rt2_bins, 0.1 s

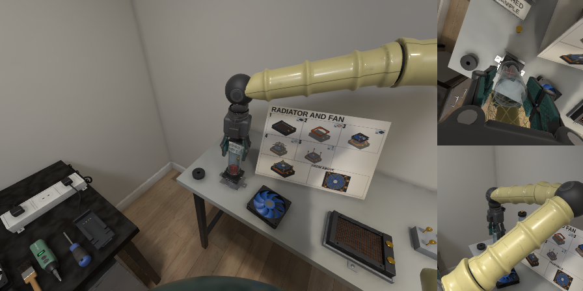R 612 -35 166, -1 0 -100, -29 -96 0, 61. Base. Camera 135 4 588, 77 4 -64, 5 -100 0

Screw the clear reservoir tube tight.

0 128 128 128 128 128 155 116 128 128 128
